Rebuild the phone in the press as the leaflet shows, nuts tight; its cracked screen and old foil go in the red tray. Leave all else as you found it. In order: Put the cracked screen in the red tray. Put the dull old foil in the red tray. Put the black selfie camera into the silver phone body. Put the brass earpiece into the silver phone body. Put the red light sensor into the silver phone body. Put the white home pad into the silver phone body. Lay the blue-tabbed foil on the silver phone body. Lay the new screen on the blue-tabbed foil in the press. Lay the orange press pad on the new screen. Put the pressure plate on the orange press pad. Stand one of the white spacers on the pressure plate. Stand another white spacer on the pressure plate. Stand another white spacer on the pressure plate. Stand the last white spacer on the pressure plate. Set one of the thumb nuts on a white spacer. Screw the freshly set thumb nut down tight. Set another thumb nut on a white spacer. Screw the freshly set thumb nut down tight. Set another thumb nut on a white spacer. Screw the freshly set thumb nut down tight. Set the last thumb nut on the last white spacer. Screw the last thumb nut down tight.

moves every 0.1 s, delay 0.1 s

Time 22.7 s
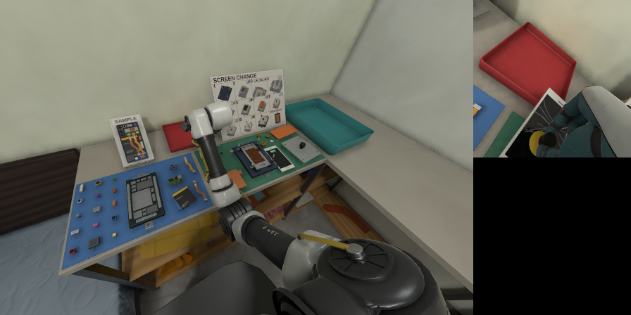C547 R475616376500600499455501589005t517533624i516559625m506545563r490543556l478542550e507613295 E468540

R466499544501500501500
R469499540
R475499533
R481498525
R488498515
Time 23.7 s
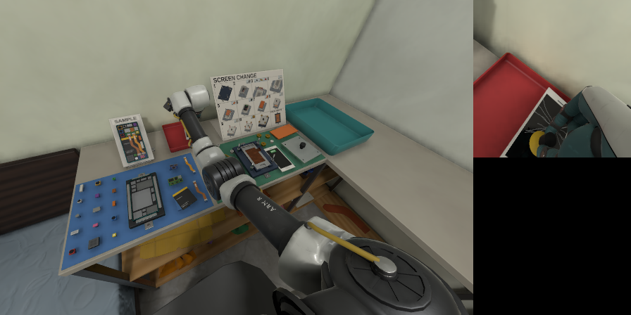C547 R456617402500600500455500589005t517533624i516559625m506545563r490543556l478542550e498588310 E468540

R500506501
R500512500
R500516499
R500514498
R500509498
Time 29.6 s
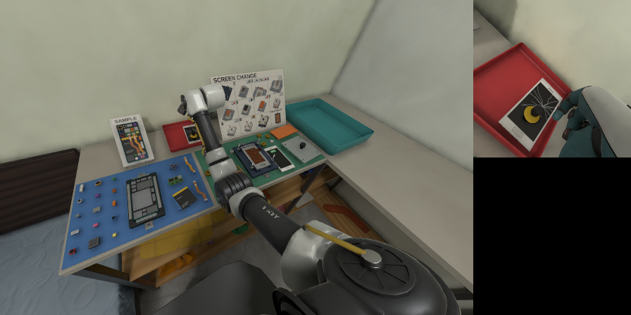C547 R470612392502600502439500580040t516509618i515583618m506544574r490540566l479539560e507601307 E468540

R540496490503477497500t501512494i501490496
R540496490502477497500t501510498i501490499
R540496490502477498500t501511500i502488500
R541496491503477498500t501507500i502488500
R542497491504477498500i500495500
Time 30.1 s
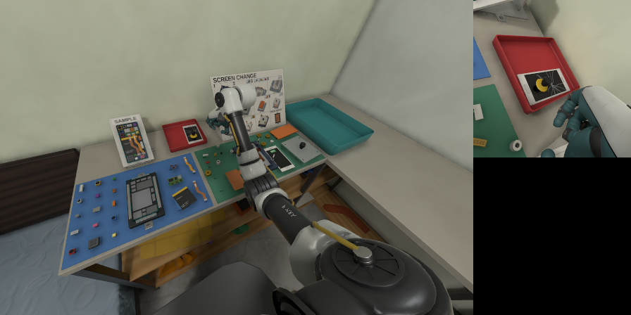C547 R490610388505599509413500548015t517525607i517567608m506544574r490540566l479539560e529606311 E468540

R541497490504477499500t500505500i500495500
R540496490503477500500t500506500i500498500
R540496490503477500500t500497499i501495499m500500499l500500499
R542496490503477500500t500498500i500499500m500499500l501500500
R542497490504477500500t500499499i500498499
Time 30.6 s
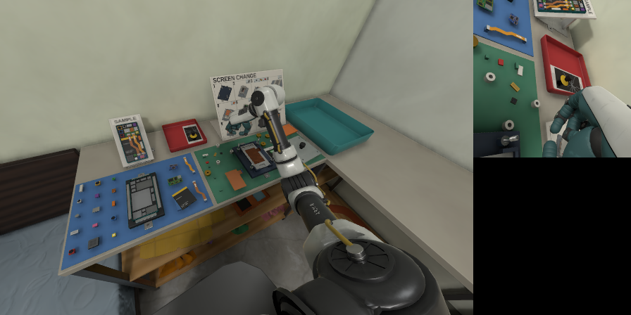C547 R511609384502598518400500509003t518534607i518559608m506544574r490540566l479539560e558602312 E468540

R542498491504477501500t501506498i501495498m500500498r500501498l500500499
R540503491503477501500t500504500i500501500m500501500r499500500l500499500
R537508491503479501500t500504499i500498499m500500499r500500499l500500499
R525517494502486501500t499500501i499504501m500500502r500500501l500500501
R513523496501492500500
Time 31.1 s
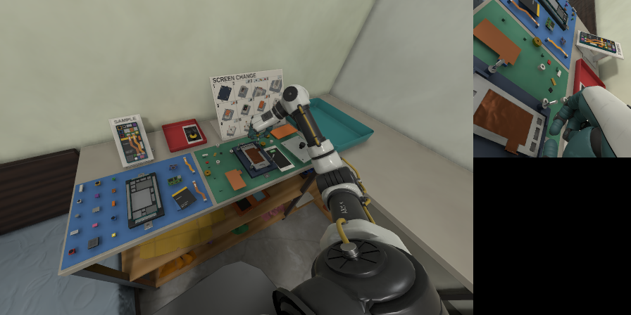C547 R531611380492597524405500469000t518535606i519557607m507544573r490540565l479539559e580591308 E468540

R503521498500497500500
R500513499
R500506499
R500501498
hold
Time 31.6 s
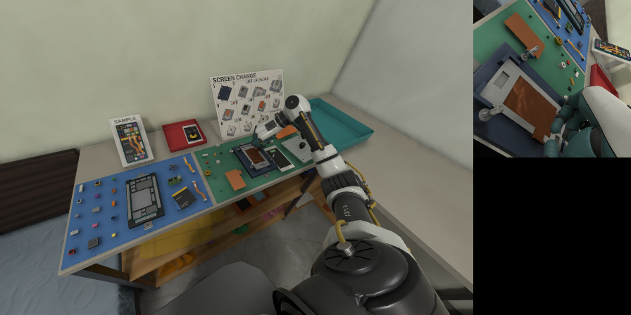C547 R535620379490597524407500462002t517535606i518559608m507544575r490540566l479539560e582593306 E468540

hold
R499504499
R499510499
R500512499
R500510499
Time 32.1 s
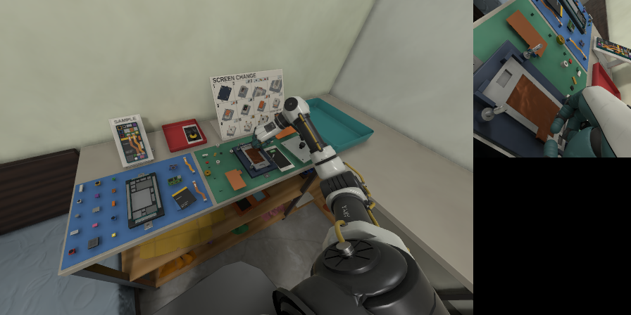C547 R534622379490597524407500463002t517535606i518559608m507544575r490540566l479539560e581594306 E468540

R500505499
hold
hold
Rt500505500i500495500
hold
hold
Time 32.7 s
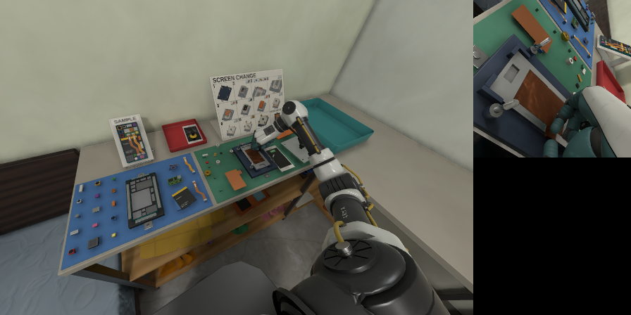C547 R535626379490597524407500463000t517535606i518558608m507544575r490540566l479539560e581595305 E468540

Rt500503500i500495500
Rt500502500
Rt500503500i500497500
Rt500501499i500499499m500500499
Rt501503497i501497497m500500497r500500498l500500498
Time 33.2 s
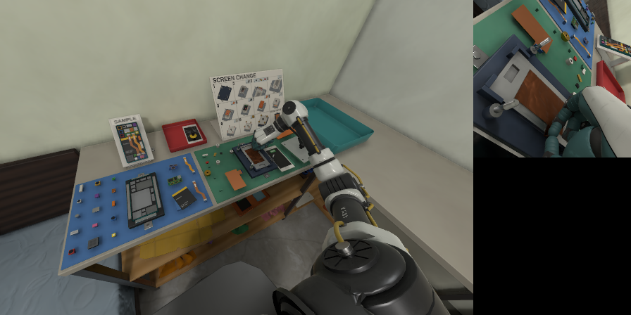C547 R535626379490597524407500463000t517540607i519553609m507544575r490540566l479539560e581595305 E468540

Rt501503497i501496497r500500497l501500497
R499498498t501504497i501495497m500500497
R499493498m500500497r500500497l501501497
R500485498m500500497r500500497
R500470499m500500497l500500498
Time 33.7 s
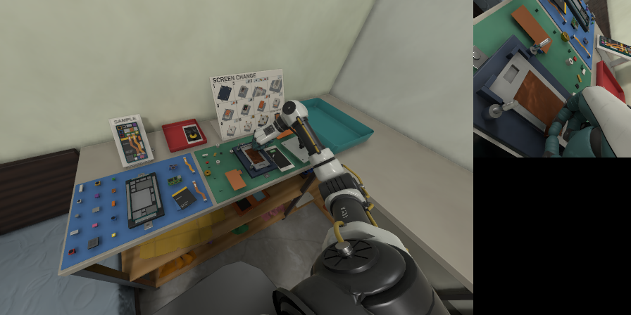C547 R534625379490597524407500463000t517540606i519552608m507544571r490540563l479540557e581595305 E468540

R499457499m500500497r500500497l500500498
R497446499500501500500
R493444500500504500500m500500497r500500497l500501498
R475458503500512500500
R455478507500520500500m500500497r499501498l500501498
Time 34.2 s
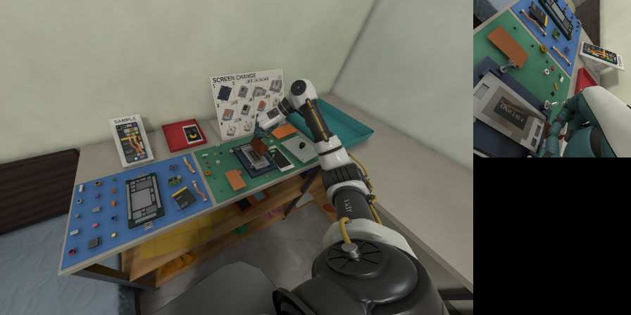C547 R533604379491597524406500465000t517540606i519552608m507544567r491540559l479540554e581587310 E468540

R443496510500524500500
R439504512500526500500
R440507511500527500500t501504498m500501499r500501499l500501499
R439507511501528500500
R440507511501528500500
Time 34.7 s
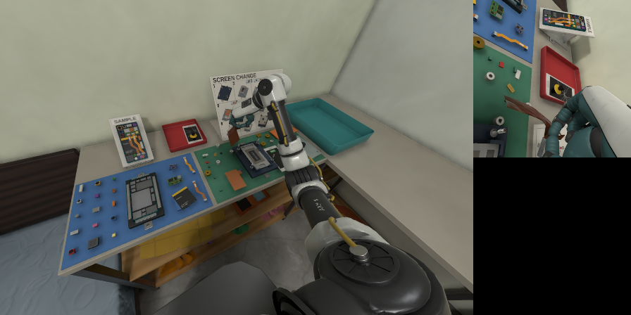C547 R507601385501597525400500505000t517540606i519552608m507544564r490541557l478541552e553599314 E468540

R439508511501528500500r500502499
R439508512501528499500
R439508512501528499500
R440508511501527499500
R441508511501527499500
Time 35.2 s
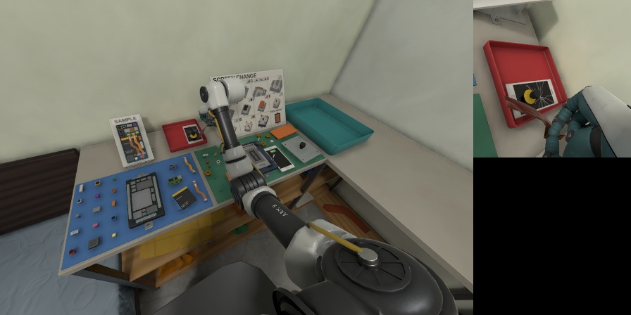C547 R478605392512597521415500552000t517540606i519552608m507545563r490543556l478542551e512602309 E468540

R446508510501525499500
R450508510501523499500
R461510507501517499500
R474512504502511499500
R489511502502505500500
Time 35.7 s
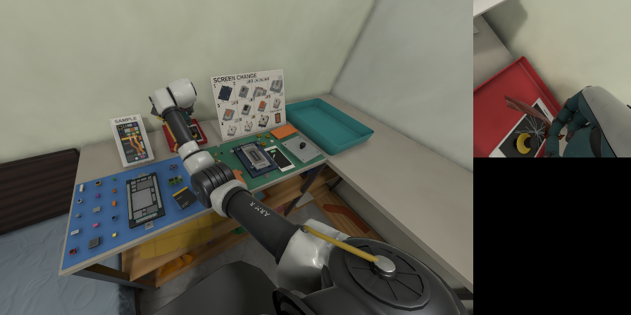C547 R452609397521597514443501582000t517540606i519552608m507545563r490543556l478542551e490587305 E468540

R496506500501502500500
hold
hold
R500499498
R500504498
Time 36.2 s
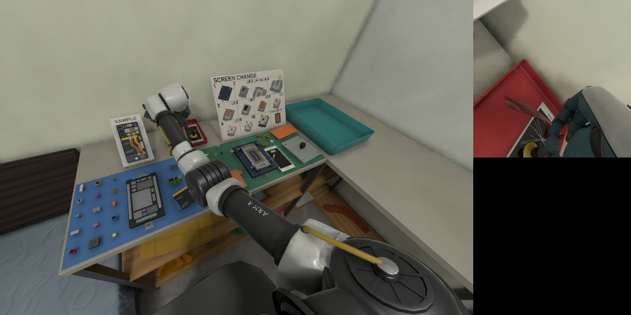C547 R449612398522597514447500585000t517540606i519552608m507545563r490543556l478542551e488586304 E468540

R501511497
R502519496
R503525496
R502528496
R501527497
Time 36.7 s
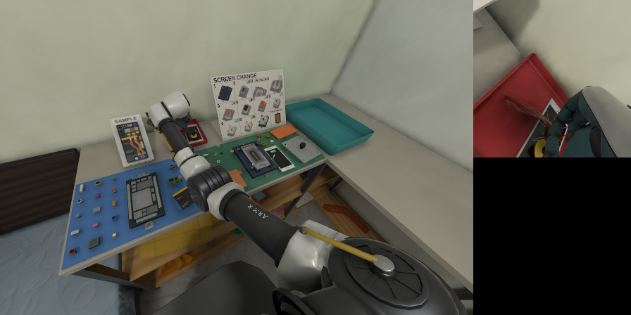C547 R449620397522597514447500585000t517540606i519552608m507545563r490543556l478542551e490590303 E468540

R500520498
R500512499
hold
R500500498
hold
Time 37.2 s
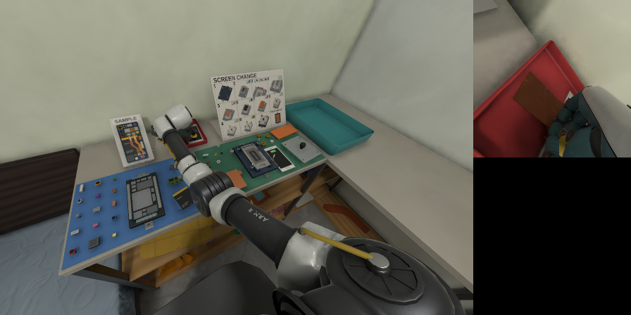C547 R450630397522597514447500585000t518540606i519552608m507545563r490543556l478542551e491593301 E468540

hold
Rt500502499i500497498
Rt499500500i500499500
Rt500498500i500502500
R500498499t500495500i499505500
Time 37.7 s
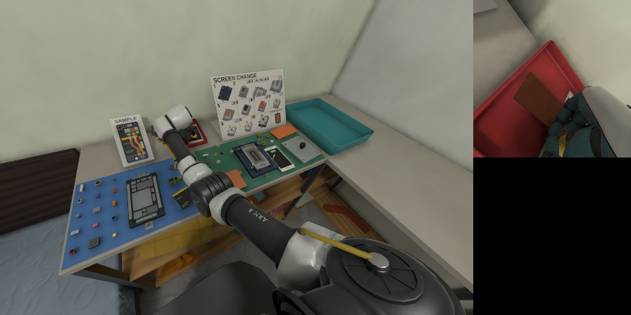C547 R450630397522597514447500585000t517540606i519552608m507545563r490543556l478542551e491593301 E468540

Rt501492500i499510500m500499503r500499502l500499501
Rt500494500i499508500m500500506r500496503l501498505
Rm500500506r500499505l500498503
Ri500501500m499500506r500499504l501498505
R500495498m499499505r500500506l500499504
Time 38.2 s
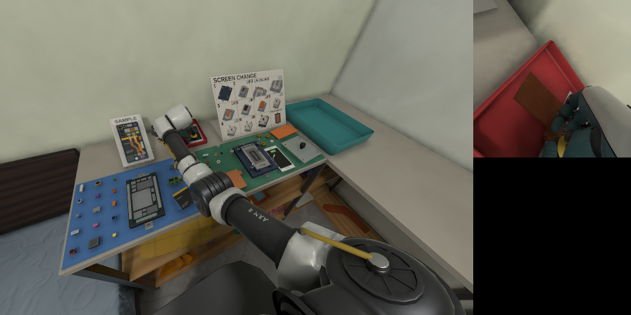C547 R450630397522597514447500585006t518532606i518562608m507544568r490540559l478540554e491593301 E468540

R500490498m500499504r500499505l501499504
R500486498m500500502r500500504l500500502
R500483499m500500502r500500502l500500502
R500486499l500500501
R500491499
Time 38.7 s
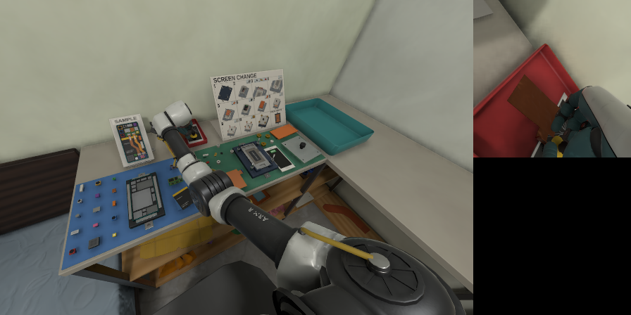C547 R450626397522597514447500585006t517532606i518562608m506543573r490540565l478539559e490592302 E468540

R500497498
hold
hold
R507498495499502501500
R515498492499505502500
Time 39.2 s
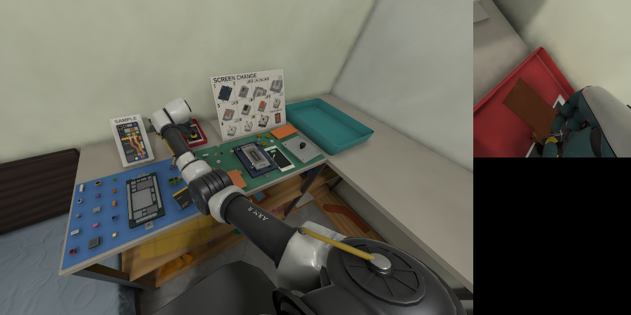C547 R450624397522597514447500585006t517532606i518562608m506543574r490540566l478539560e490592302 E468540

R529498486498510504500
R540498481497514506500
R548499478497517507500
R551498477497518508500
R551498476497518508500
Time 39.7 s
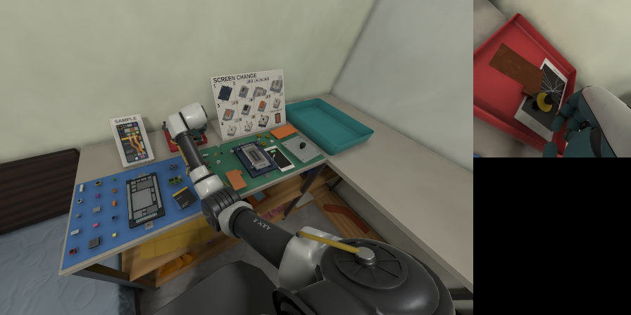C547 R468624388514599506467499594006t517532606i518562608m506543574r490540566l478539560e497605297 E468540

R551498476497518507500
R549500477498517507500
R545501478498516507500
R533504484499512505500
R519506490499507503500
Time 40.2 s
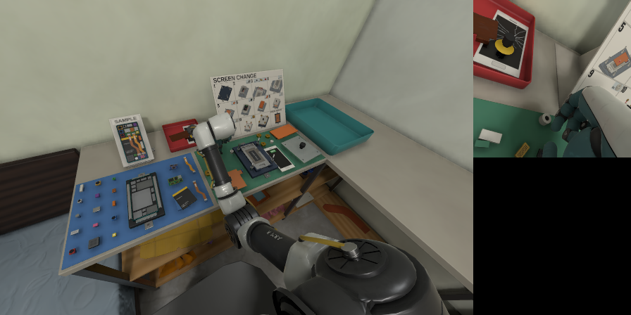C547 R492625377501600501496499600006t517532606i518562608m506543574r490540566l478539560e513619290 E468540

R507505496
R502501498
hold
hold
R497504499
R495510499500499500500
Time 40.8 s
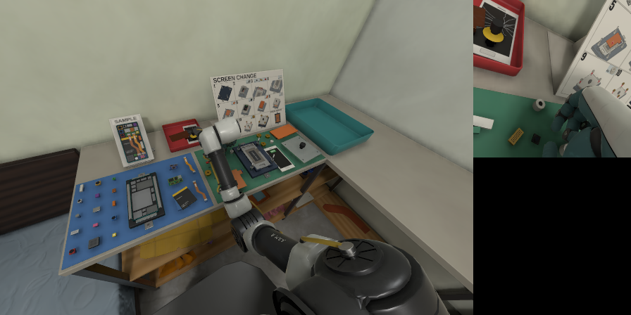C547 R495627376500600500500500600006t517532606i518562608m506543574r490540566l478539560e518622289 E468540

R495513498
R497510498
R498506499
R499501499
hold
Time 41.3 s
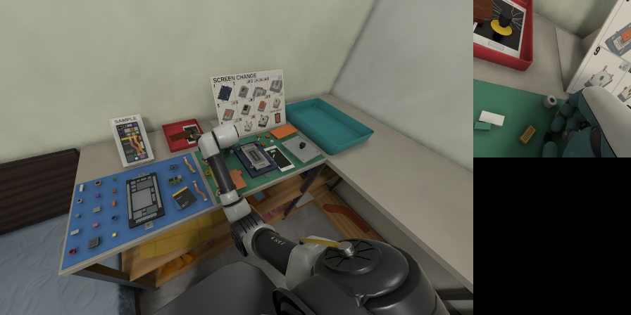C547 R493632376500600500499500600006t517532606i518562608m506543574r490540566l478539560e518623286 E468540

hold
Rt500504501i500495500
hold
Rt500504500i500495500
Ri501495500
Rt500498500i500497500
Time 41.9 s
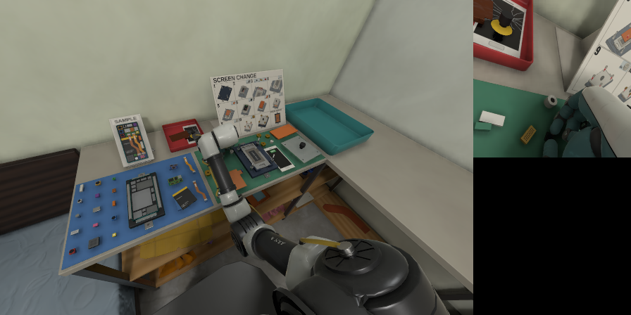C547 R493632375500600500499500600000t517536607i518558608m506543574r490540566l478539560e517623286 E468540

Rt500499499i500497498m500500499
Rt501501498m500500497r500500497l501500497
Rt501503498i501497498
Rt500504498m500500497
Rt500504499m500500497r500500497l500500498
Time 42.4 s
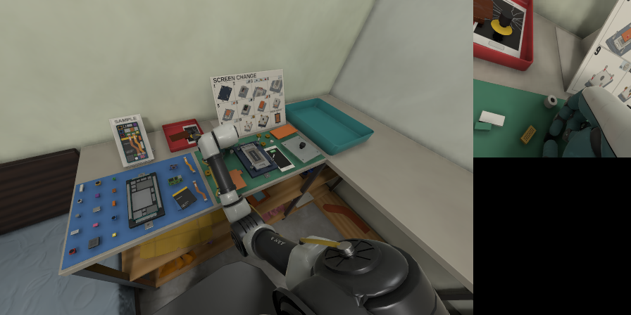C547 R493632375500600500499500600000t518534606i519556608m506543572r490540564l479539557e518623286 E468540

Rm500500497l500501498
R500497499m500500497r500500497
R500492499
R500484499m500501498r500501498l500501498
R500468499
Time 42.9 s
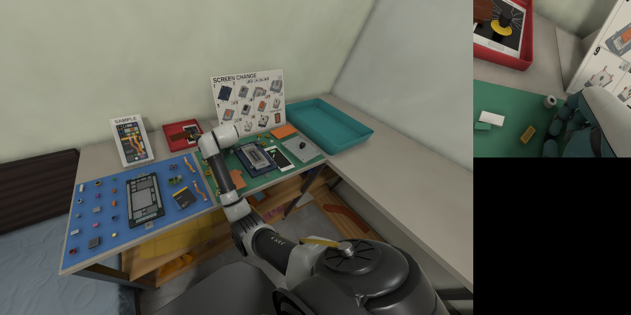C547 R493632375500600500499500600000t518535607i519556608m506543568r490540560l479540555e517623287 E468540

R502455499501499500500
R512447502504494499500
R525451504506488499500
R536470507508484499500
R542488508510481499500
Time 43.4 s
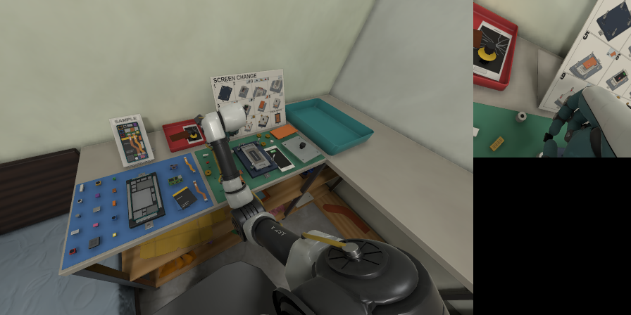C547 R498611377500600505491496599001t518535607i519556608m506544567r490541559l479541553e520618296 E468540

R542504507510481500500
R536520505509483501500
R528533503507487501500
R515535501504493501500
R504525500
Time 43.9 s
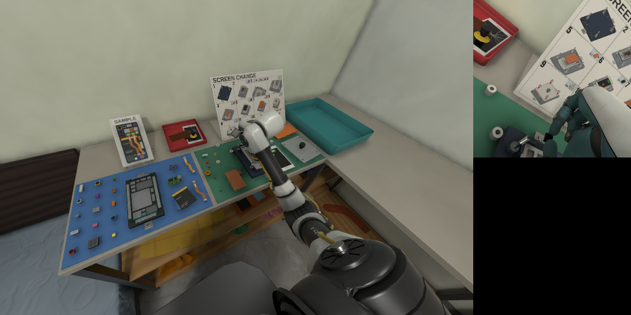C547 R517616381498598520462481590001t518535607i519556608m506544567r490541559l479541553e563618293 E468540

R498513499
hold
hold
hold
R500501499499501503500
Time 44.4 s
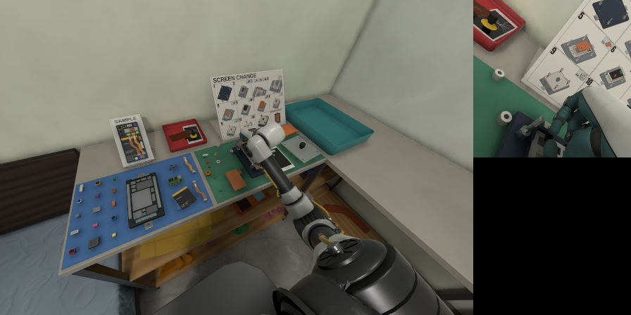C547 R518623381496598521461479590001t518535607i519556608m506544567r490541559l479541553e567619289 E468540

R500503500498503505500
R500504500
R499503499
hold
hold
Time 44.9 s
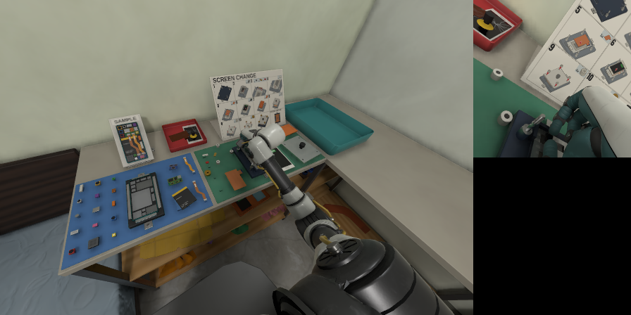C547 R518625381493598519464479591001t518535607i519556608m506544567r490541559l479541553e568619289 E468540

R500498499
hold
Rt500503499i500497499
Rt500501500i500499500
Rt500499500i500501500
Rt500497500i500503499
hold
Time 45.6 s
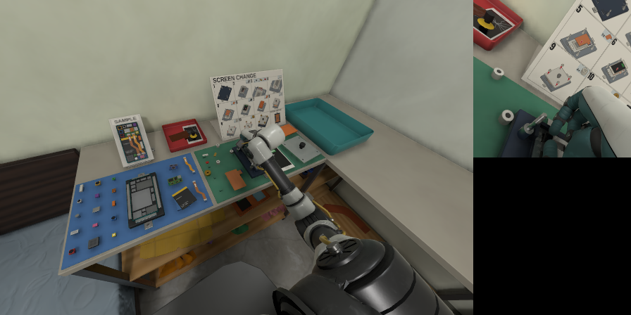C547 R518626381493598519464479591001t518535607i519556608m506544567r490541559l479541553e568619289 E468540

Rt500499500i499504500m500500503r500500502l500500502
Rm500499505r500499504
R499493499498500500500m500500506r500499504
R499486500495500498500m500500502r500499504l500500502
R499475501491500496500m500500502r499500503
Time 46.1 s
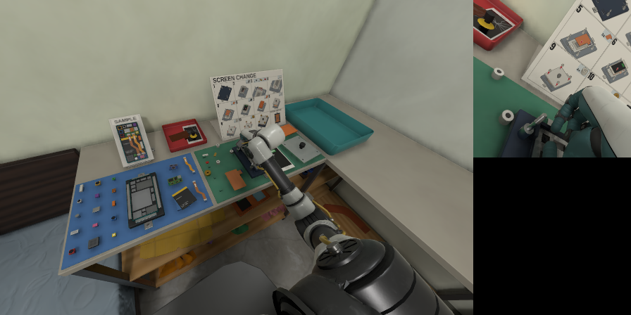C547 R518625381492598518464480591004t518533607i518561608m506543571r491540562l478541555e567619289 E468540

R499468501488500495500m500500502
R499468500489500495500r500500502l500500502
R499476499492500496500
R499486499495500498500m500500501
Rl501498502
